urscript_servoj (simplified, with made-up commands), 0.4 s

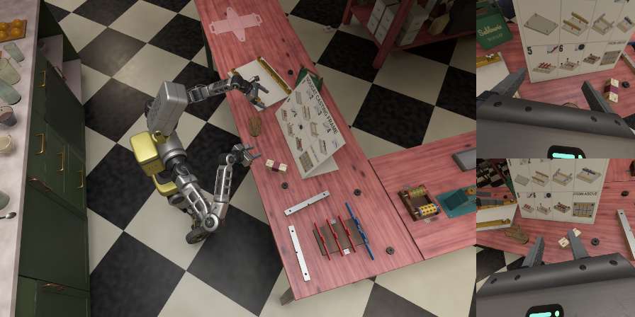R joints 65 84 -37 138 -111 67 45, 433 -268 1216, 83 18 -53, 21 -98 0, 46. L joints 72 13 -41 75 -133 73 8, 659 36 1175, 66 -43 -61, -55 -84 -1, 110. Torso joints 472. Base. Camera 48 -961 2547, 19 45 -87, 90 -44 -3
right: servoj([1.1258, 1.4714, -0.6521, 2.4076, -1.9302, 1.1624, 0.7871])
right: rq_move(148)
left: servoj([1.2483, 0.2297, -0.7072, 1.3145, -2.3179, 1.2825, 0.1336])
left: rq_move(0)
set_torso([0.472])
set_base([0.000, 0.000, 0.0000])

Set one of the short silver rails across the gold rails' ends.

right: servoj([1.1309, 1.4509, -0.6528, 2.4050, -1.9396, 1.1812, 0.7915])
left: servoj([1.2445, 0.2354, -0.7046, 1.3202, -2.3147, 1.2827, 0.1319])
set_base([-0.010, 0.000, -0.0535])
